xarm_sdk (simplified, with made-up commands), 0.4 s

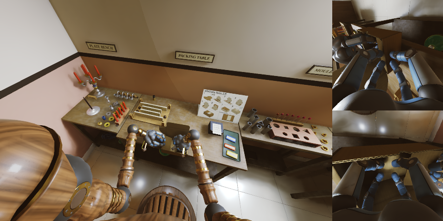R 527 30 807, 3 37 -93, 66 69 30, 37, tips 0 -27 177, 29 0 179, 0 30 179, -29 0 179. L 517 158 849, 13 -76 -64, -64 42 -64, 26, tips 0 23 179, 28 -3 181, 0 -23 179, -22 1 178. Base. Camera 106 20 1755, 64 16 -75, 24 -97 0
right.set_servo_cartesian([526.9, 29.8, 807.3, 162.3, -12.6, 140.6])
right.set_gripper_position(161)
right.move_thumb(0.0, -26.5, 177.1)
right.move_index(29.5, -0.1, 178.9)
right.move_middle(0.4, 30.1, 178.7)
right.move_ring(-29.4, 0.0, 178.8)
left.set_servo_cartesian([516.5, 158.1, 849.4, -134.9, -25.7, -146.7])
left.set_gripper_position(114)
left.move_thumb(0.0, 22.8, 178.9)
left.move_index(27.7, -3.4, 181.3)
left.move_middle(0.5, -23.0, 178.9)
left.move_ring(-22.1, 1.2, 178.3)
base.move(0.0, 0.0, 0.0)

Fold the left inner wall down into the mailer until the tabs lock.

right.set_servo_cartesian([525.1, 25.8, 814.4, 162.0, -13.1, 140.7])
right.set_gripper_position(49)
right.move_thumb(0.0, -15.2, 177.6)
right.move_index(13.5, -0.2, 176.9)
right.move_middle(0.4, 15.3, 177.0)
right.move_ring(-14.1, -0.3, 177.3)
left.set_servo_cartesian([516.9, 156.6, 845.5, -135.0, -25.9, -146.8])
left.set_gripper_position(113)
left.move_index(18.3, 6.2, 176.6)
left.move_middle(-0.1, -22.9, 178.8)
left.move_ring(-24.0, -2.3, 179.7)
base.move(0.1, -0.1, 0.0)
